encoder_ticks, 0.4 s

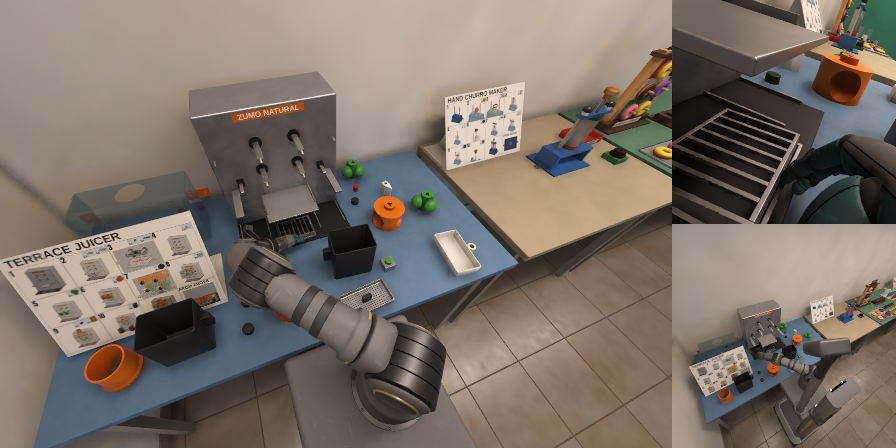R joints -44 73 -25 73 -34 47 161, 579 98 22, 48 -7 -87, -3 -100 6, 76, tips 12 -5 104, 17 83 106, 4 83 105. Torso joints 576. Base. Camera 12 132 784, 60 -23 -77, -36 -93 0
1548,2879,1760,2874,1661,2585,3885,76,12,-5,104,17,83,106,4,83,105,576,0,0,2048

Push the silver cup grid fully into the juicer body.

1545,2812,1780,2936,1673,2612,3830,76,12,-5,105,19,83,105,4,83,105,576,0,0,2048
